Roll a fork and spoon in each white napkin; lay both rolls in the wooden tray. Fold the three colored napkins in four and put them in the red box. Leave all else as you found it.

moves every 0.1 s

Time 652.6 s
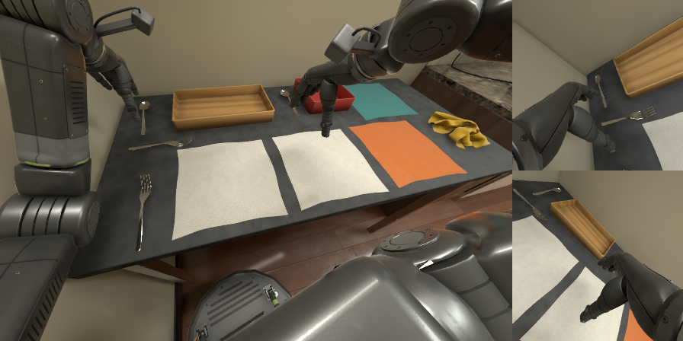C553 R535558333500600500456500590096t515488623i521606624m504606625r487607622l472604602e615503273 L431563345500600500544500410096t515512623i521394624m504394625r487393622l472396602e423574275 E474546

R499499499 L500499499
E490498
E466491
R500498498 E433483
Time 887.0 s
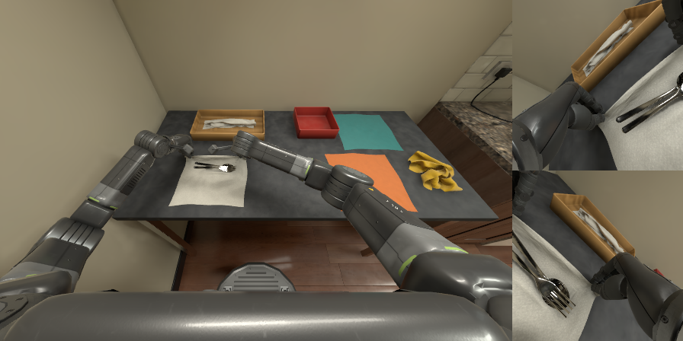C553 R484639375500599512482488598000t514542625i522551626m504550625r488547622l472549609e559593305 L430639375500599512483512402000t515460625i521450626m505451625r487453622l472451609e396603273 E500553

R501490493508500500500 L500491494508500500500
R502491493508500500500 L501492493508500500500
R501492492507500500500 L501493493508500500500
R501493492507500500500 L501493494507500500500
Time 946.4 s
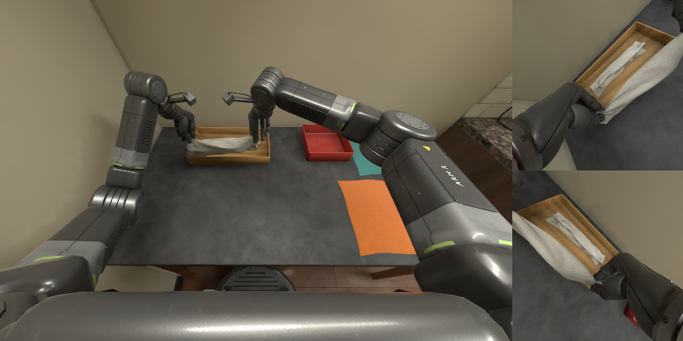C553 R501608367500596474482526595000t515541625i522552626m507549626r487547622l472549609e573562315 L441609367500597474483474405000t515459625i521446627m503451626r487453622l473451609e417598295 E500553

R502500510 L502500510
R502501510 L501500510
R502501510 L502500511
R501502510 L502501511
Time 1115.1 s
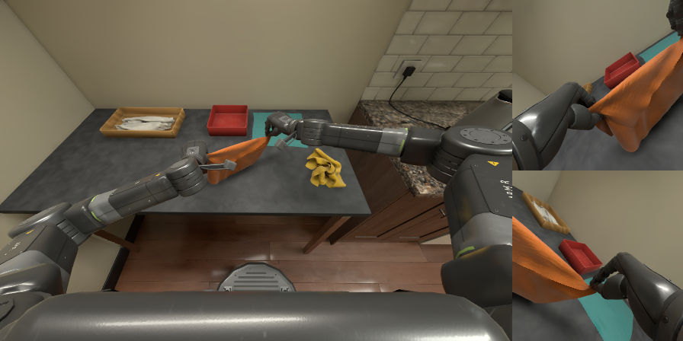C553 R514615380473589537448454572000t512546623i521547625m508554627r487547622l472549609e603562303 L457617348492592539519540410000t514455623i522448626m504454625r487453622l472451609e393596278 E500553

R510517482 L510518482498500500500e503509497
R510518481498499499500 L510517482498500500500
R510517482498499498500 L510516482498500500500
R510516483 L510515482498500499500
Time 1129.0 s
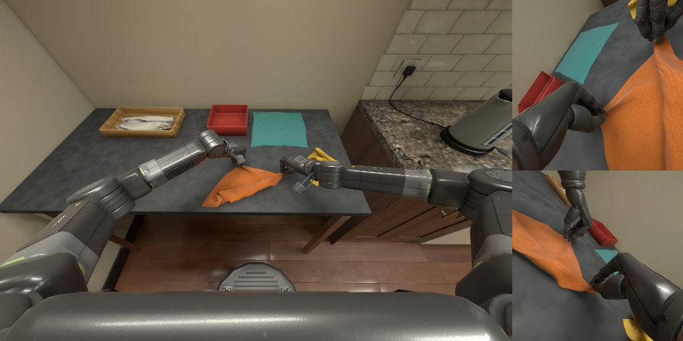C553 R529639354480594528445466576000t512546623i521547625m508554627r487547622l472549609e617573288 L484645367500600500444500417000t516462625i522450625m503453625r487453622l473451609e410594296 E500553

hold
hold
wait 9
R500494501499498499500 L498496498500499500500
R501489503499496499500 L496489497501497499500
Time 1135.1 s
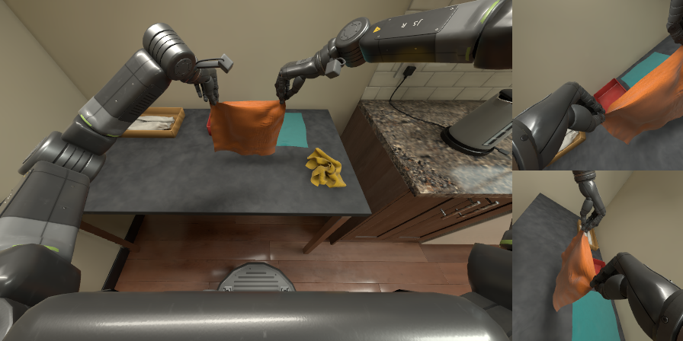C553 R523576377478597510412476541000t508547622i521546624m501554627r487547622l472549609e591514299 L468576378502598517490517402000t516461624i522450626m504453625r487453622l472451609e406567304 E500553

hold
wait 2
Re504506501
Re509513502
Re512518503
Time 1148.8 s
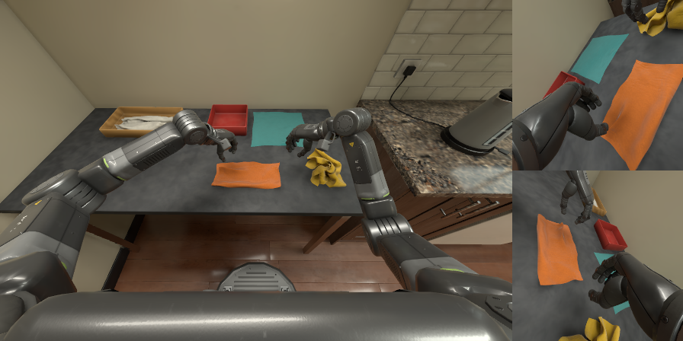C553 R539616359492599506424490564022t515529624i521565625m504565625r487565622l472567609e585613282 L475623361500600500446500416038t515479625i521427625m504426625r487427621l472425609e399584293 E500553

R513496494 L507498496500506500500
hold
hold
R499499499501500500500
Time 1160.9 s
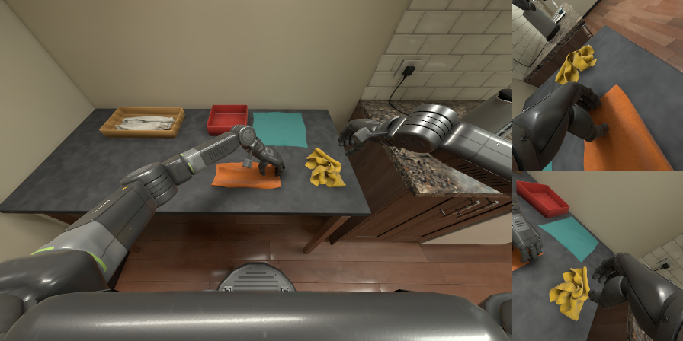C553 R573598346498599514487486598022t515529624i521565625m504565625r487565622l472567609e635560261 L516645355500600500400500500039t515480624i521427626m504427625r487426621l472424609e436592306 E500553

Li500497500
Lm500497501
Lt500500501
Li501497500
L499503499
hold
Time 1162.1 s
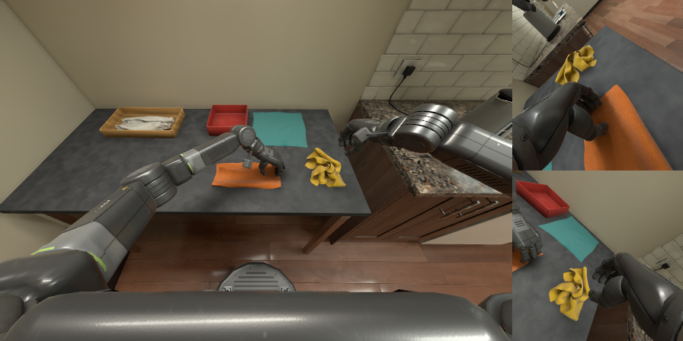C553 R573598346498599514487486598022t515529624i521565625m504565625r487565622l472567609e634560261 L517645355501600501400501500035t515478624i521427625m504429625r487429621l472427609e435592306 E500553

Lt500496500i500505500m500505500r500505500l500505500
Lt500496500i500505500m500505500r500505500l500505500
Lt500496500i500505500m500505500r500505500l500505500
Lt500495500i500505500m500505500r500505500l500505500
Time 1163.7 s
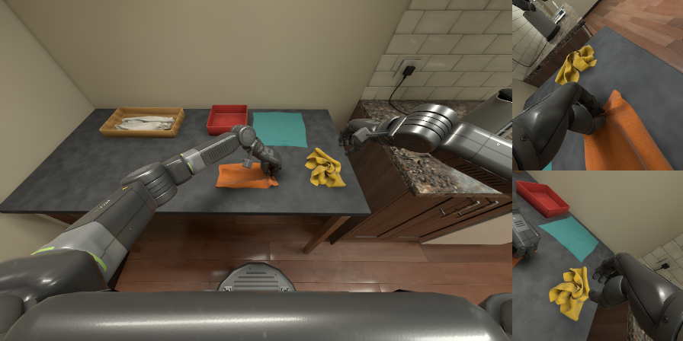C553 R573598346498599514487486598022t515529624i521565625m504565625r487565622l472567609e634560261 L516645355501600500400501500001t515465624i521450625m504448625r487453622l472451610e435592306 E500553

Lt504468485i498516492m501509496
L498503500t504465483i498518491m501510495
hold
hold
Lt504466483i497519491
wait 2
Lt504465483m499511495
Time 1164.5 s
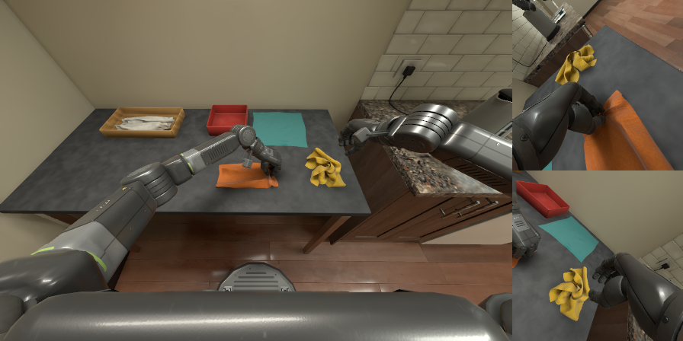C553 R573598346498599514487486598022t515529624i521565625m504565625r487565622l472567609e634560261 L516645355501600500400501500000t516464624i522450625m505448625r487453622l472451610e435592306 E500553

hold
hold
L498503499t504464482i497520490
Lm503510495
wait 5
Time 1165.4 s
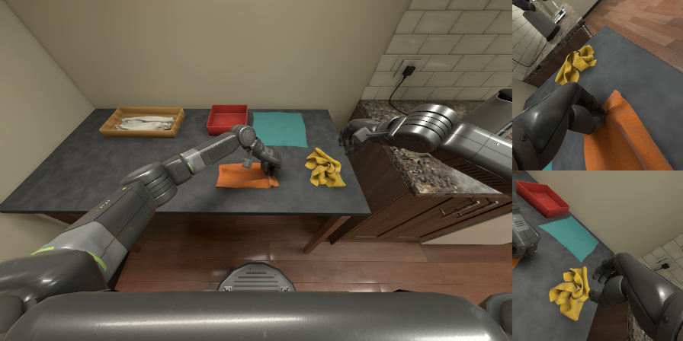C553 R573598346498599514487486598022t515529624i521565625m504565625r487565622l472567609e634560261 L516645355501600500400501500000t515464624i521450625m502450625r487453622l472451610e435592306 E500553

L498492499
L497484499
L497477500
L496475499
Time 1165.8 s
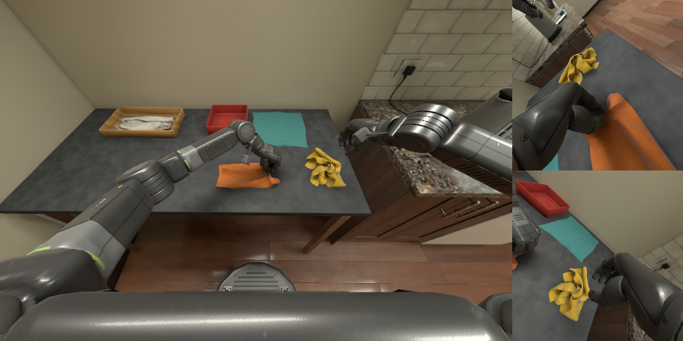C553 R573599346498599514487486598022t515529624i521565625m504565625r487565622l472567609e634560261 L515640355500600500400500500000t515464624i521449625m502450625r487453622l472451610e434590306 E500553

L495473499
L494474499
L494474499
L494473499499499500500
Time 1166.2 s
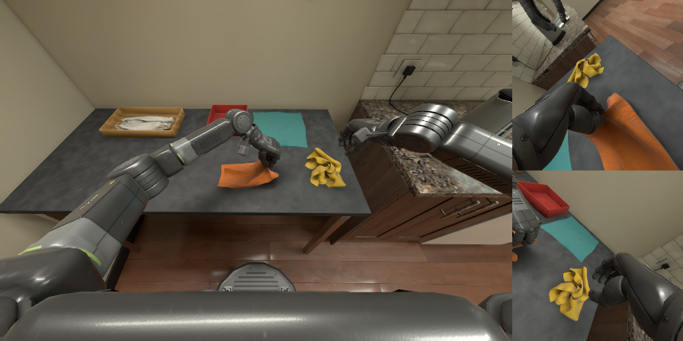C553 R573598346498599514487486598022t515529624i521565625m504565625r487565622l472567609e635560261 L514631355500600500400500500000t515464624i521449625m502450625r487453622l472451610e431586308 E500553

L492472499499498499500
L489471499500498498500
L486469500500498498500
L484468500500498498500e483486501
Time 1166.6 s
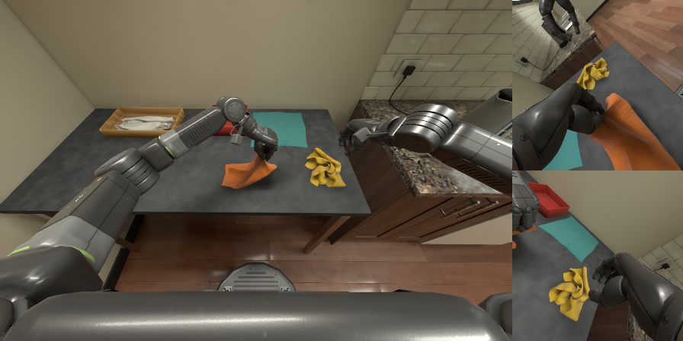C553 R573598346498599514487486598022t515529624i521565625m504565625r487565622l472567609e634560261 L510618355502600500400502497000t515464624i521449625m502450625r487453622l472451610e426583308 E500553

L482468499500497498500
L479468499500497498500
L478469500500497498500
L477469500500497497500
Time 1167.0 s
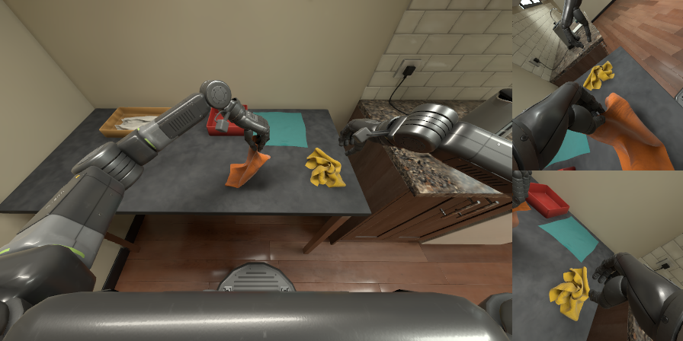C553 R573598346498599514487486598022t515529624i521565625m504565625r487565622l472567609e635560261 L502606355505600501400505493000t515464624i521449625m502450625r487453622l472451610e419577308 E500553

L477470500500494497500
L476471501500490498500
L474471503501486498500
L473472505501484498500
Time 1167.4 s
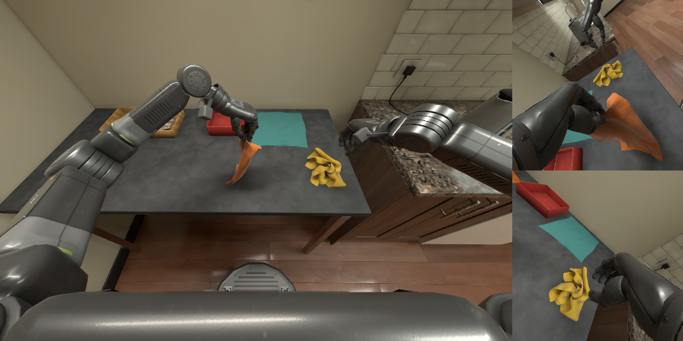C553 R573598346498599514487486598022t515529624i521565625m504565625r487565622l472567609e635560261 L493595356508600502403508479000t515464624i521449625m502450625r487453622l472451610e410574305 E500553

L471472507501483498500
L471473508501482498500
L471475509501482497500
L471477510501482497500e480488490
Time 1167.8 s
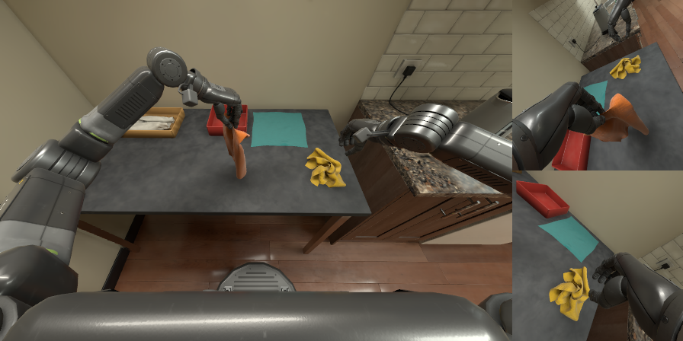C553 R573598346498599514487486598022t515529624i521565625m504565625r487565622l472567609e635560261 L482585360511599506411512456000t515464624i521449625m502450625r487453622l472451610e402570302 E500553

L472481510500482498500
L475484510501482498500
L477486510501482499500
L477488510501483499500
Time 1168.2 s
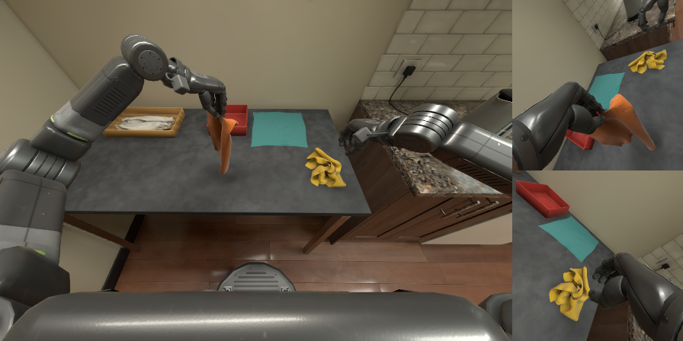C553 R573598346498599514487486598022t515529624i521565625m504565625r487565622l472567609e635560261 L473579365511599509425514436000t515464624i521449625m502450625r487453622l472451610e396566298 E500553

L478488511501483500500
L478489512502483500500
L480489511502483500500
L481491511501484499500
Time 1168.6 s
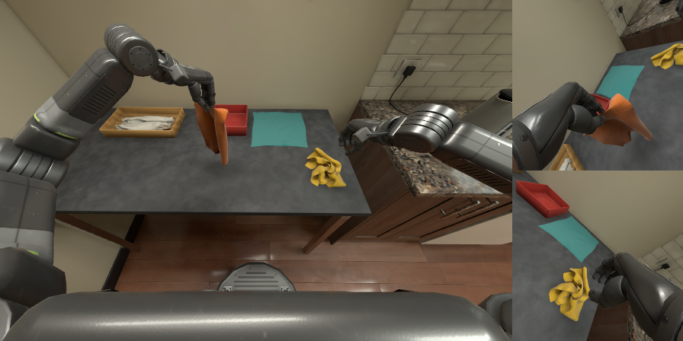C553 R573598346498599514487486598022t515529624i521565625m504565625r487565622l472567609e635560261 L464575370509599514441516421000t515464624i521449626m502450625r487453622l472451610e393564296 E500553

L482491511501484499500
L483491512501485500500
L484492512501486500500
L485493512501486500500
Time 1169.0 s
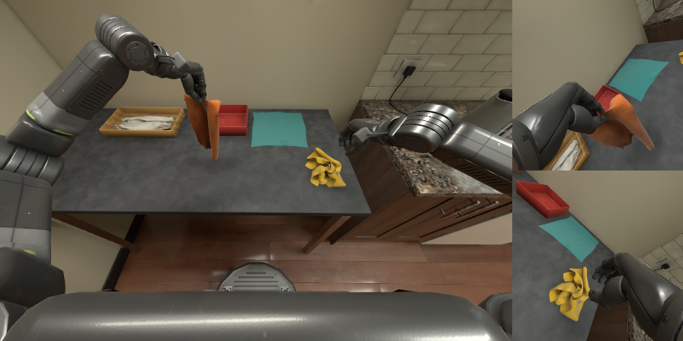C553 R573598346498599514487486598022t515529624i521565625m504565625r487565622l472567609e635560261 L458572375507598516459517411000t515464624i521449626m502450625r487453622l472451610e393562296 E500553

L486495511501487500500
L487494510502487500500
L487495510502488499500
L488495511501488499500
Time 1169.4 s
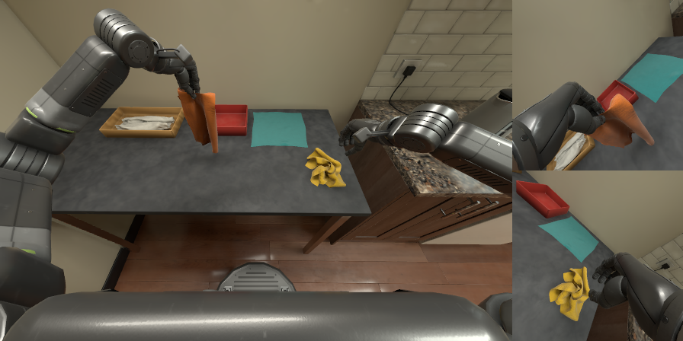C553 R573598346498599514487486598022t515529624i521565625m504565625r487565622l472567609e635560261 L452571380504598519475519405000t515464624i521449626m502450625r487453622l472451610e393561297 E500553

L489496511501489500500
L490497510501489500500
L490498510501489500500
L490497510501489500500e503494503
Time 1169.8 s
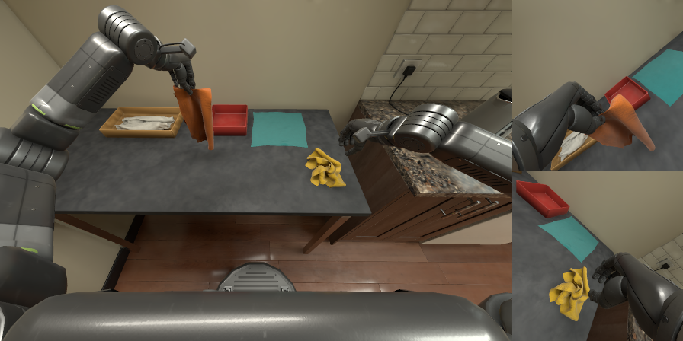C553 R573598346498599514487486598022t515529624i521565625m504565625r487565622l472567609e635560261 L449570384502598520488520403000t515464624i521449626m502450625r487453622l472451610e395560298 E500553

L491497509501490500500
L491498509501491500500
L494499506501494500500
L497499502
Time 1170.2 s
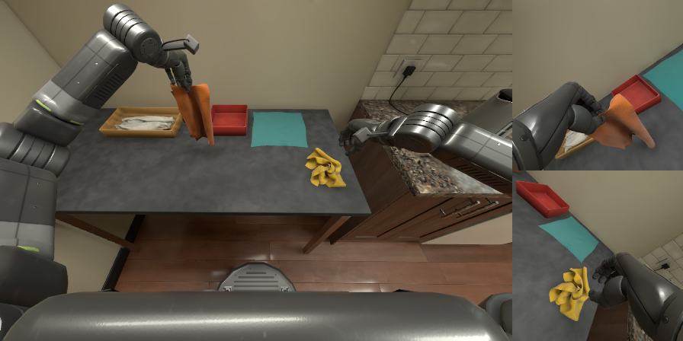C553 R573598346498599514487486598022t515529624i521565625m504565625r487565622l472567609e635560261 L446570388500598521500521402000t515464624i521449626m502450625r487453622l472451610e396558300 E500553

hold
hold
hold
hold
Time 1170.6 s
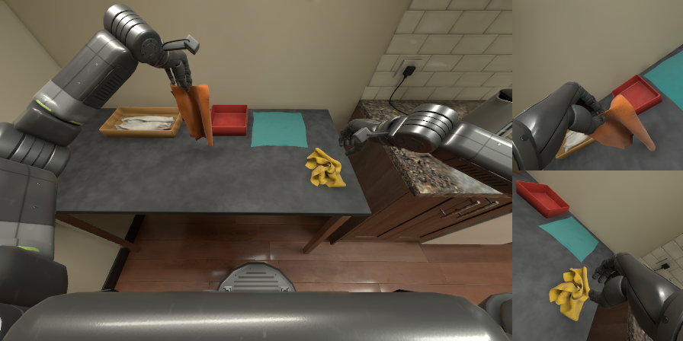C553 R573598346498599514487486598022t515529624i521565625m504565625r487565622l472567609e635560261 L446570388499598521500521402000t515464624i521449626m502450625r487453622l472451610e396558300 E500553

hold
hold
hold
hold
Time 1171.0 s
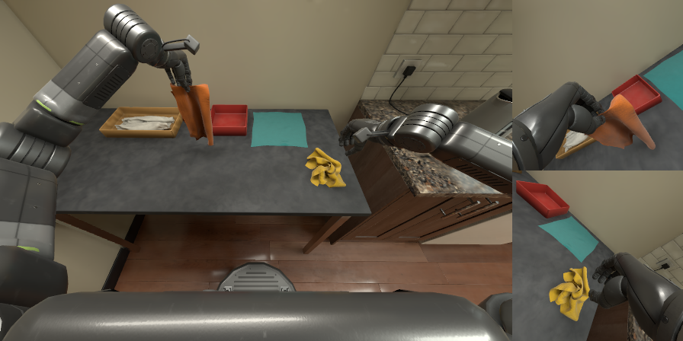C553 R573598346498599514487486598022t515529624i521565625m504565625r487565622l472567609e635560261 L446570388499598521500521402000t515464624i521449626m502450625r487453622l472451610e396558300 E500553

hold
hold
hold
hold
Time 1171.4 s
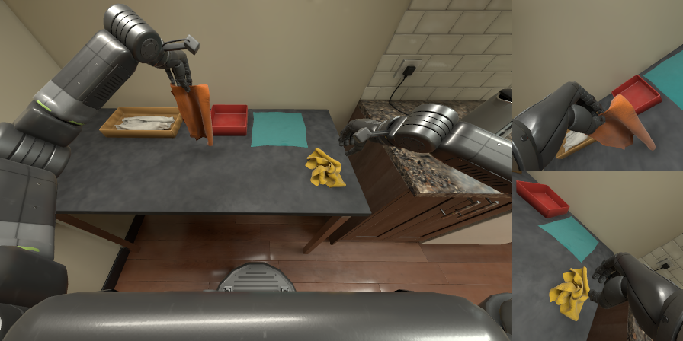C553 R573598346498599514487486598022t515529624i521565625m504565625r487565622l472567609e635560261 L446570388499598521500521402000t515464624i521449626m502450625r487453622l472451610e396558300 E500553

hold
hold
hold
hold
hold
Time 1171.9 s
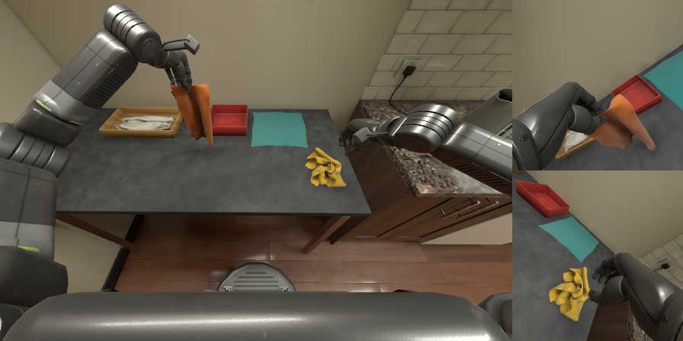C553 R573598346498599514487486598022t515529624i521565625m504565625r487565622l472567609e635560261 L446570388499598521500521402000t515464624i521449626m502450625r487453622l472451610e396558300 E500553

hold
hold
B505498500
B516494500
B529488499
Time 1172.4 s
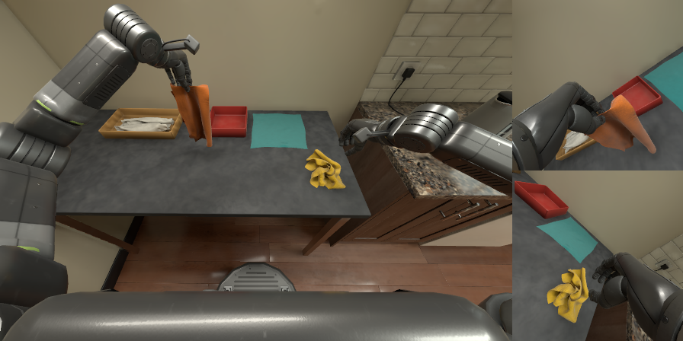C553 R574597347498599515487485598022t515529624i521565625m504565625r487565622l472567609e635560262 L446569388500598522500522402000t515464624i521449626m502450625r487453622l472451610e397558301 E500553

L502502506499500500500 B539484499
B547480499
B552478499
B553478499
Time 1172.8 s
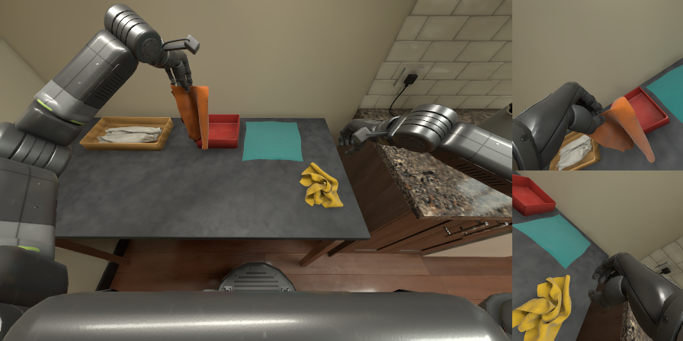C553 R573599346498599514487486598022t515529624i521565625m504565625r487565622l472567609e633560258 L446570388500598521500521402000t515464624i521449626m502450625r487453622l472451610e395558296 E500553

B550480499
B544482499
B535486499
B523491499
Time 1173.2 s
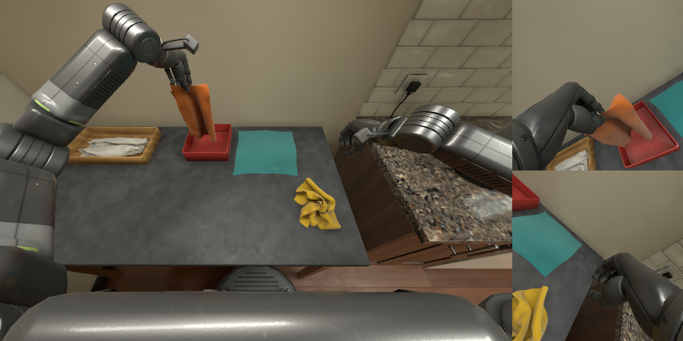C553 R573599345498599513487486598022t515529624i521565625m504565625r487565622l472567609e634560257 L446570387499598521499521402000t515464624i521449626m502450625r487453622l472451610e395558296 E500553

B511496500
hold
hold
hold
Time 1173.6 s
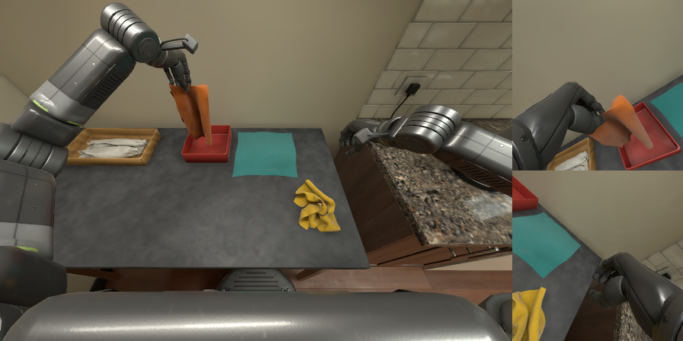C553 R573598346498599514487486598022t515529624i521565625m504565625r487565622l472567609e635560261 L446569387500598521500521402000t515464624i521449626m502450625r487453622l472451610e396558300 E500553

hold
hold
hold
hold
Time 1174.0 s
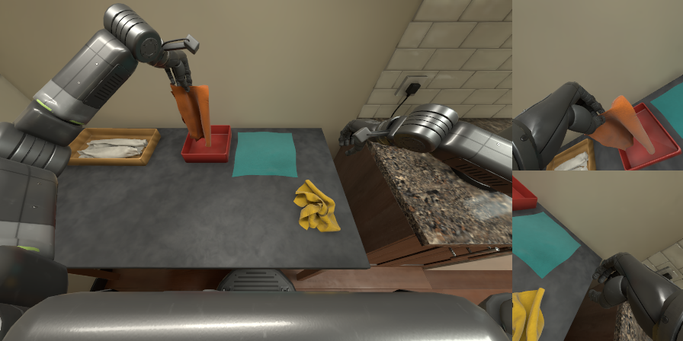C553 R573599346498599514487486598022t515529624i521565625m504565625r487565622l472567609e635560261 L446570388500598521500521402000t515464624i521449626m502450625r487453622l472451610e396558299 E500553

hold
L499498497
hold
hold
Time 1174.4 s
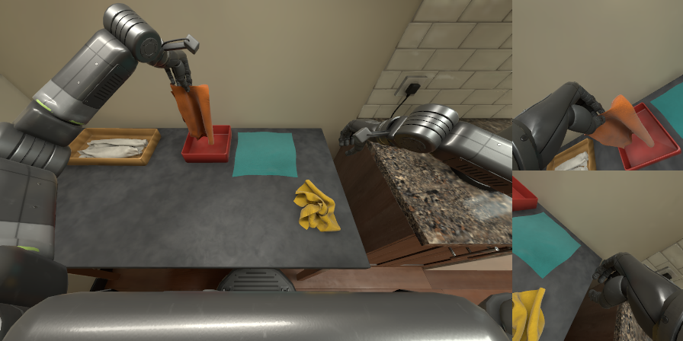C553 R573598346498599514487486598022t515529624i521565625m504565625r487565622l472567609e635560261 L446569388500598521500521402000t515464624i521449626m502450625r487453622l472451610e396558300 E500553

hold
hold
hold
hold
